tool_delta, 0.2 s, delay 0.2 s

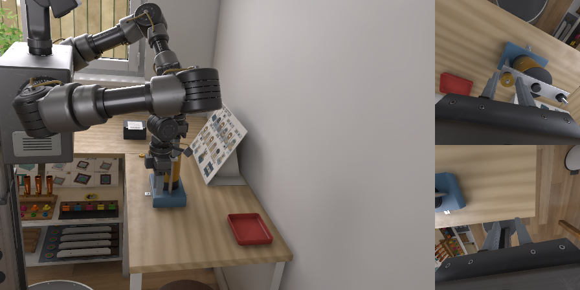R -115 595 1000, 0 100 0, 33 0 -94, 32. L -94 563 1223, 0 100 0, -42 0 91, 37. Base. Camera 1556, 5 39 92, 99 -13 0

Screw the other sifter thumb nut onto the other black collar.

R500500500500500500500 L500502482500500501499 B500500500
